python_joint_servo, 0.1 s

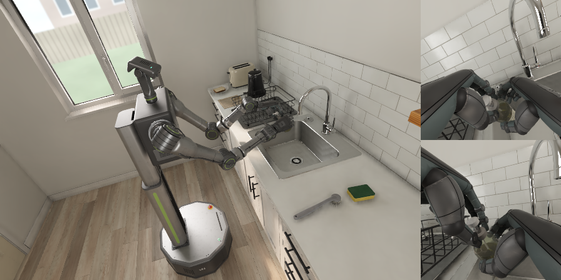R joints 40 -11 61 30 -22 9, 854 99 980, 42 72 -56, 87 -14 48, 54, tips 17 13 148, 24 85 149, 5 84 149, -15 77 144, -33 81 130. L joints 37 -3 92 -9 -65 22, 827 113 1024, 43 -16 -89, -90 -15 -41, 20, tips 17 -34 148, 30 -72 150, 8 -72 149, -12 -51 67, -26 -50 60. Torso joints 807. Camera 215 -1166 1880, 7 82 -57, 96 -21 -19
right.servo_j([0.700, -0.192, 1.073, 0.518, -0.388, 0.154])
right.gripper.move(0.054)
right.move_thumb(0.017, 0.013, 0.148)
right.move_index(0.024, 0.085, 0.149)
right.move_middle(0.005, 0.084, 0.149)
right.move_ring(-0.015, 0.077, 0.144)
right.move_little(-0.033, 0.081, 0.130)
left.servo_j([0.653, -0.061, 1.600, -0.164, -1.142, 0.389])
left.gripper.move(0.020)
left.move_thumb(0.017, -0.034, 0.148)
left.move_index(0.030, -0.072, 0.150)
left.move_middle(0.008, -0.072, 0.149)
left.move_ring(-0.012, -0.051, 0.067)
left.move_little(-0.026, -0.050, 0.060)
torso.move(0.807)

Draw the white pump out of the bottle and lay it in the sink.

right.servo_j([0.700, -0.193, 1.074, 0.511, -0.387, 0.160])
right.gripper.move(0.039)
right.move_thumb(0.020, 0.049, 0.141)
right.move_index(0.024, 0.067, 0.145)
right.move_middle(0.005, 0.072, 0.145)
right.move_ring(-0.015, 0.074, 0.143)
left.servo_j([0.705, -0.157, 1.536, -0.516, -1.294, 0.859])
left.gripper.move(0.006)
left.move_thumb(0.024, -0.066, 0.137)
left.move_index(0.026, -0.054, 0.143)
left.move_middle(0.007, -0.058, 0.143)
